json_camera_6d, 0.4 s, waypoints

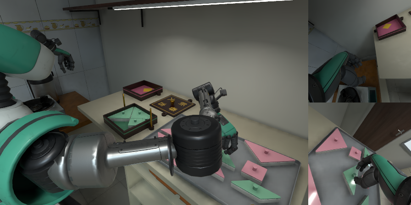R 257 166 664, 3 89 45, 59 35 -73, 24, tips 15 27 124, 24 66 125, 6 66 125, -10 40 66, -22 39 60. L -503 -193 1038, 4 89 46, -39 44 -81, 36, tips 15 -22 125, 21 -72 126, 4 -73 125, -12 -73 122, -27 -75 109. Base. Camera 529, -3 -89 -46
{"right": {"position": [0.257, 0.166, 0.664], "rotation": [0.806, -0.285, 0.518, 0.591, 0.348, -0.728], "gripper": 0.024, "thumb": [0.015, 0.027, 0.124], "index": [0.024, 0.066, 0.125], "middle": [0.006, 0.066, 0.125], "ring": [-0.010, 0.040, 0.066], "little": [-0.022, 0.039, 0.060]}, "left": {"position": [-0.503, -0.193, 1.038], "rotation": [0.921, 0.143, -0.361, -0.386, 0.438, -0.812], "gripper": 0.036, "thumb": [0.015, -0.022, 0.125], "index": [0.021, -0.072, 0.126], "middle": [0.004, -0.073, 0.125], "ring": [-0.012, -0.073, 0.122], "little": [-0.027, -0.075, 0.109]}, "base": [0.000, 0.000, 0.000]}

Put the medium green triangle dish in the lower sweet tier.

{"right": {"position": [0.256, 0.180, 0.670], "rotation": [0.805, -0.286, 0.519, 0.592, 0.347, -0.727], "gripper": 0.023, "thumb": [0.015, 0.027, 0.125], "index": [0.024, 0.065, 0.125], "middle": [0.006, 0.066, 0.125], "ring": [-0.010, 0.040, 0.066], "little": [-0.021, 0.039, 0.059]}, "left": {"position": [-0.503, -0.194, 1.038], "rotation": [0.921, 0.143, -0.361, -0.386, 0.438, -0.812], "gripper": 0.036, "thumb": [0.015, -0.022, 0.124], "index": [0.021, -0.072, 0.126], "middle": [0.004, -0.073, 0.125], "ring": [-0.012, -0.073, 0.122], "little": [-0.027, -0.075, 0.109]}, "base": [0.000, 0.000, 0.000]}
